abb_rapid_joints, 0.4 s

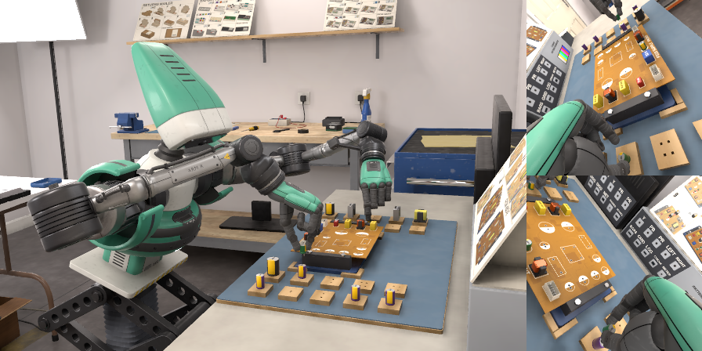R joints 140 69 -98 123 92 -67 29, 521 -176 932, 2 2 -100, 89 45 3, 1, tips 15 35 124, 16 56 126, 6 45 63, -10 43 56, -22 42 51. L joints 104 55 -65 91 111 -80 -39, 579 185 898, 0 -3 -100, -25 97 -3, 12, tips 15 -27 124, 15 -66 125, 7 -43 74, -10 -40 66, -21 -39 59. Torso joints 95. Base. Camera 834 -1153 1282, -37 91 -20, 93 37 -3
T_ROB_R: MoveAbsJ [140.2,69.5,-98.3,122.6,91.8,-66.8,29.5], vmax, fine, tool0;
T_ROB_R: g_MoveTo 0.6;
T_ROB_R: Set_thumb [15.1,34.7,124.4];
T_ROB_R: Set_index [16.0,55.9,126.0];
T_ROB_R: Set_middle [6.4,44.6,63.0];
T_ROB_R: Set_ring [-9.8,42.6,55.8];
T_ROB_R: Set_little [-21.8,41.7,50.7];
T_ROB_L: MoveAbsJ [103.6,55.2,-64.9,91.1,111.5,-79.9,-38.8], vmax, fine, tool0;
T_ROB_L: g_MoveTo 12.0;
T_ROB_L: Set_thumb [15.3,-27.4,124.4];
T_ROB_L: Set_index [15.4,-65.7,125.4];
T_ROB_L: Set_middle [6.7,-43.0,73.9];
T_ROB_L: Set_ring [-10.0,-40.3,66.1];
T_ROB_L: Set_little [-21.3,-39.4,58.5];
Set_torso [95.2];
Set_base [0.0,0.0,0.0];

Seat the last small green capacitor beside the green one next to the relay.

T_ROB_R: MoveAbsJ [132.6,65.0,-92.9,112.8,111.8,-64.2,-8.9], vmax, fine, tool0;
T_ROB_R: g_MoveTo 0.0;
T_ROB_R: Set_thumb [17.1,47.6,120.5];
T_ROB_R: Set_index [18.0,42.3,121.3];
T_ROB_R: Set_middle [6.3,44.6,62.9];
T_ROB_R: Set_ring [-10.0,42.8,55.7];
T_ROB_R: Set_little [-21.4,41.7,50.6];
T_ROB_L: MoveAbsJ [102.2,56.2,-65.0,91.6,110.9,-78.6,-39.0], vmax, fine, tool0;
T_ROB_L: Set_thumb [15.5,-28.0,124.4];
T_ROB_L: Set_index [15.3,-65.0,125.4];
T_ROB_L: Set_middle [6.6,-43.4,73.5];
T_ROB_L: Set_ring [-10.0,-40.2,66.2];
T_ROB_L: Set_little [-20.9,-39.5,58.9];
